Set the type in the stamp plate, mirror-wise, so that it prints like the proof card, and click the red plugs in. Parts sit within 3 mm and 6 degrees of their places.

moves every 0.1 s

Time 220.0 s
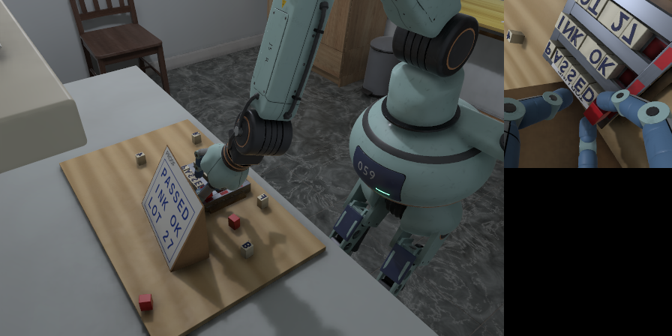C539 R478637410454578541549561438026t500475646i515510647m483510647e537509406

R500502501
R499502503501501501500
R497501504
R497500504
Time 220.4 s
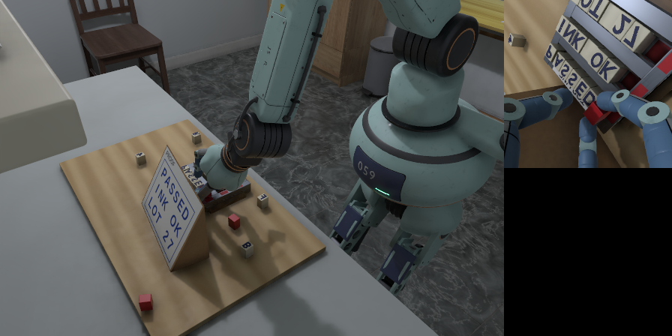C539 R477638411453578543547563438026t500475646i515510647m483510647e536510405

R498500503
R499501502
R500502500
R500504499
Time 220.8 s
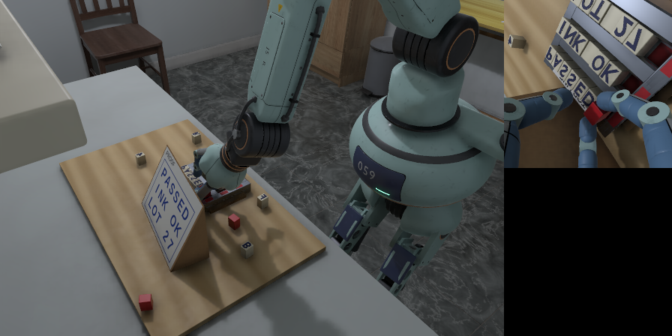C539 R477638412453578542547562438026t500475646i515510647m483510647e535511406

R500505499
R500505500
R501505500
R501504500
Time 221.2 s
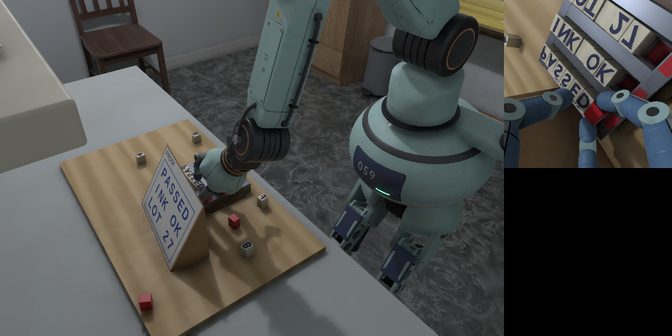C539 R477641412453578543547563438026t500475646i515510647m483510647e534512405

hold
Ri494500498m507500498
hold
Ri502502500m498501500
Ri503502499m497502499
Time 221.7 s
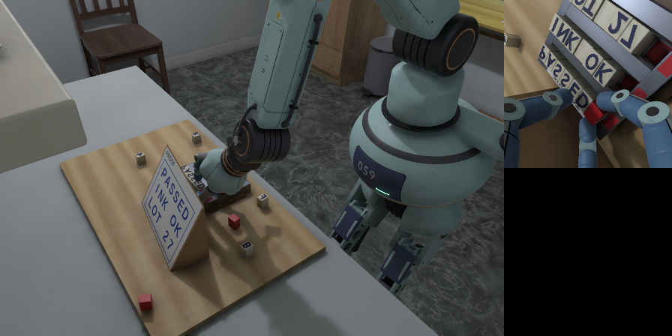C539 R477641411453578542547563438026t500475646i515509647m483510648e534512404

hold
Rm497502499
Ri504503500m497502500
Ri505503501m498501501
